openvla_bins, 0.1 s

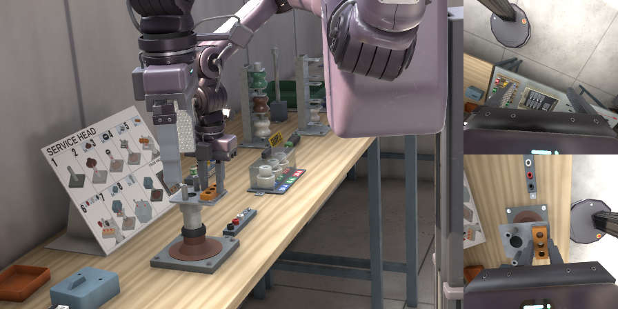R -44 71 1750, 3 94 34, 92 10 -38, 27. L -63 3 951, 8 95 30, -9 31 -95, 110. Base. Camera 1590, -8 -95 -30

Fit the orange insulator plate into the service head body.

128 129 129 126 130 126 0 128 128 128 128 128 128 255 128 128 128
